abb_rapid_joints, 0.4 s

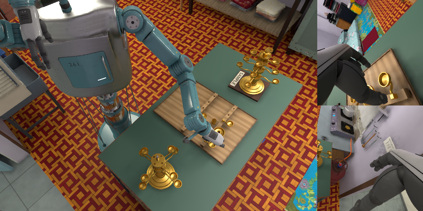R joints 148 20 -80 107 -69 100 -89, 287 -30 1455, 0 0 -100, 100 0 0, 96, tips 15 -12 123, 21 106 124, 4 106 125. L joints 25 39 -18 75 6 -83 55, 455 524 914, -25 13 -96, -59 -80 5, 48, tips 15 -3 124, 15 -89 125, 7 -44 74. Torso joints 445. Base. Camera 865 263 1939, -54 3 -84, 15 99 -7
T_ROB_R: MoveAbsJ [147.6,20.1,-79.9,107.4,-68.5,99.9,-89.4], vmax, fine, tool0;
T_ROB_R: g_MoveTo 96.0;
T_ROB_R: Set_thumb [15.0,-12.0,123.1];
T_ROB_R: Set_index [21.2,105.6,124.2];
T_ROB_R: Set_middle [4.0,106.3,125.3];
T_ROB_L: MoveAbsJ [24.8,39.4,-18.4,75.1,5.7,-82.7,54.8], vmax, fine, tool0;
T_ROB_L: g_MoveTo 48.2;
T_ROB_L: Set_thumb [15.1,-3.4,124.4];
T_ROB_L: Set_index [14.5,-89.4,125.5];
T_ROB_L: Set_middle [6.5,-43.8,74.5];
Set_torso [445.2];
Set_base [0.0,0.0,0.0];

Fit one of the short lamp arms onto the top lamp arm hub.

T_ROB_L: MoveAbsJ [24.6,38.1,-18.9,71.5,5.1,-78.8,55.1], vmax, fine, tool0;
T_ROB_L: g_MoveTo 41.4;
T_ROB_L: Set_thumb [15.1,-8.4,124.4];
T_ROB_L: Set_index [15.5,-85.4,125.5];
T_ROB_L: Set_middle [6.5,-43.9,73.8];
